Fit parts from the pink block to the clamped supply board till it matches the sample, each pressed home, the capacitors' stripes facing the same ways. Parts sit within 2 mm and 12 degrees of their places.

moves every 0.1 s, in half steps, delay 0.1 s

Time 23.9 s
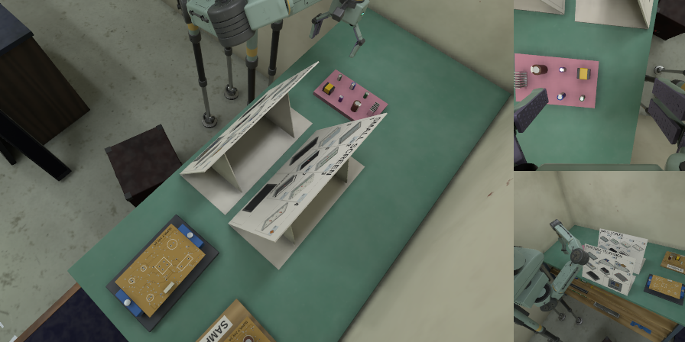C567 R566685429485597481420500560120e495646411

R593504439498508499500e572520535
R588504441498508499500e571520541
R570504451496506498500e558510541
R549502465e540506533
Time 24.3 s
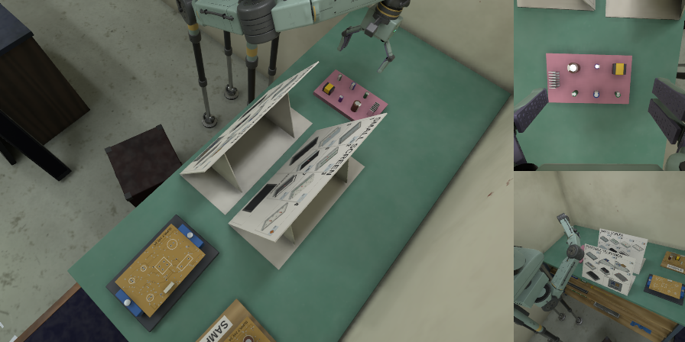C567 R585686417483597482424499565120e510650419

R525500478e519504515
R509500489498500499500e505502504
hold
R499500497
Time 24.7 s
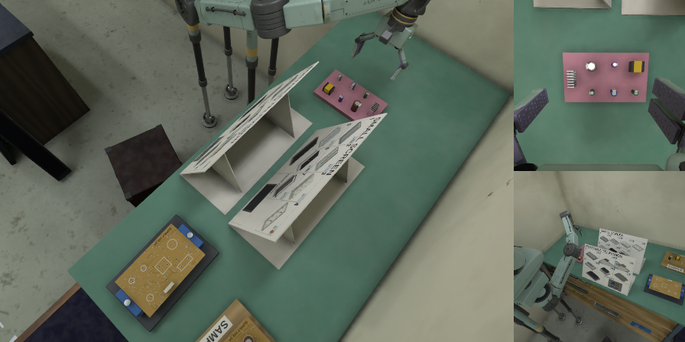C567 R590687414483597481425500566120e513650422

hold
hold
R509512489500500500460
R522528479499500502460
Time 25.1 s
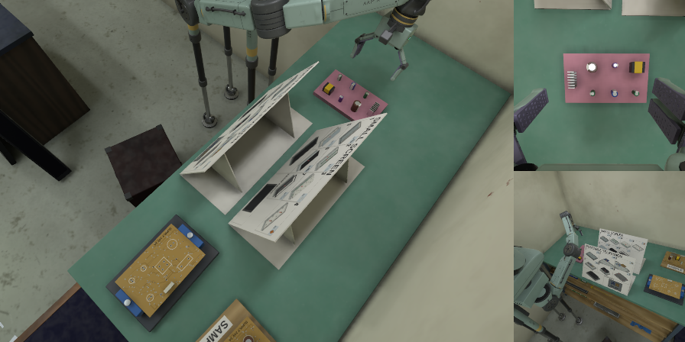C567 R590687414483597480425500566120e514651422

R531542470497500501460
R535544470497500501460
R534548467497500503460
R534550469497498503460
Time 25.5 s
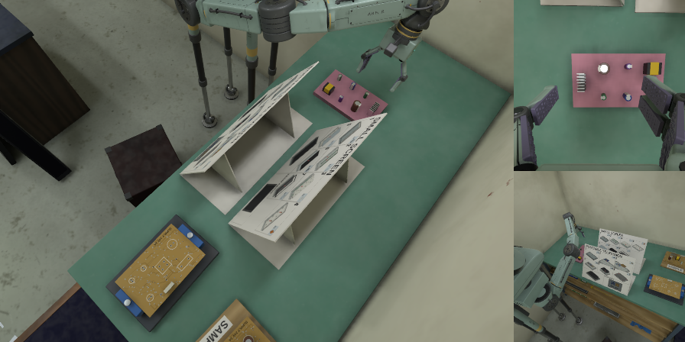C567 R597695407482596480425500566092e521658426

R529550474496498500460
R522546481496500498460
R511542490498500499462
R504538495e499512493
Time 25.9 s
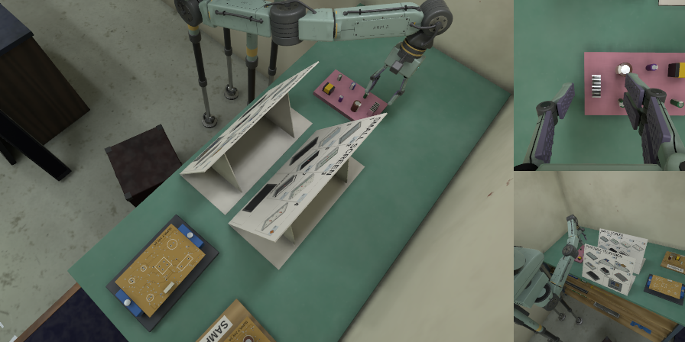C567 R602705403481595477425500566055e526664428

R500524500e497502492
hold
hold
hold
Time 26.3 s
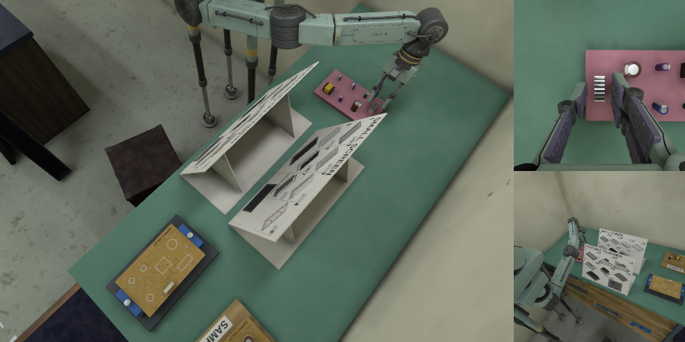C567 R602710402481595477424500565031e525664427

R500520500
R500540500
R500550500
R500542500
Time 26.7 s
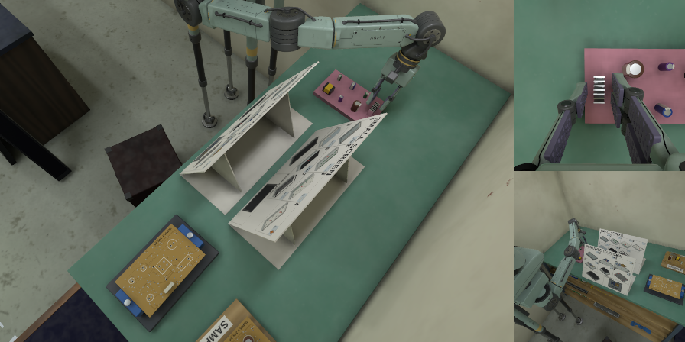C567 R602715402481595477424500565031e524667425

R500526500
hold
hold
R500500500500500500469
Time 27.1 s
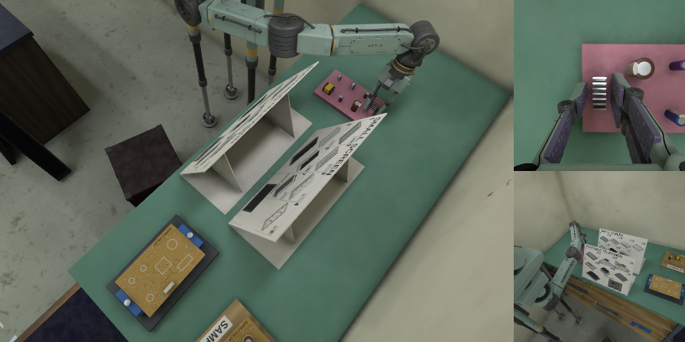C567 R602720402481595477424500565031e524669424

hold
hold
hold
hold
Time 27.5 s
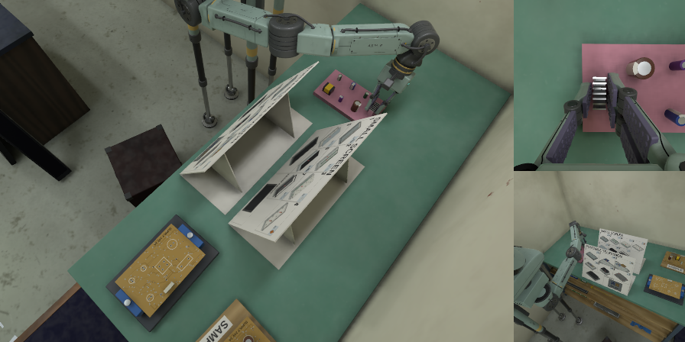C567 R602720402481595477424500565016e524669424

hold
hold
hold
hold
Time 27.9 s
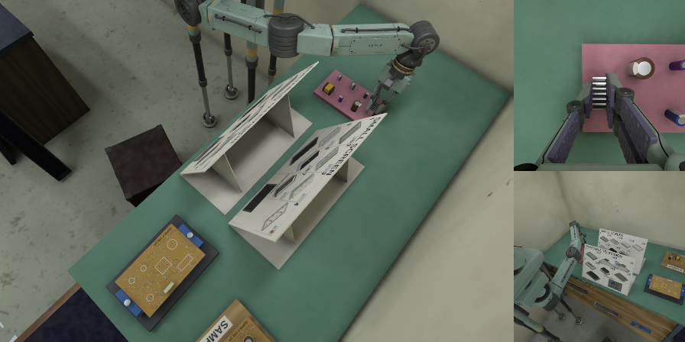C567 R602720402481595477424500565015e524669424

hold
R499478502
R496452505
R480430520500498500500e479454497
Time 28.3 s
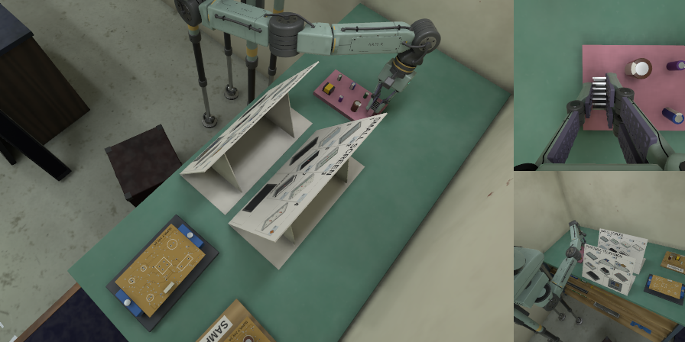C567 R602715403481595477424500565015e524667424

R463426538502494501500
R445430554502492501500
R434438564503492499500
R428446568504492500500e434452466
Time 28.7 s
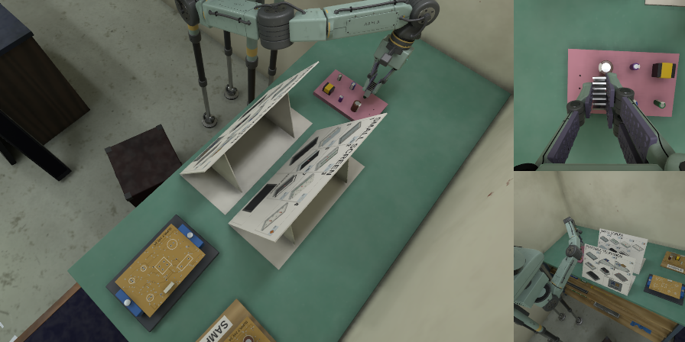C567 R592700413483596476421501561015e513656418

R422448570504490502500e435452475
R418452566504490502500e437458478
R413456557504492502500e435462479
R406456548502494501500e430464480
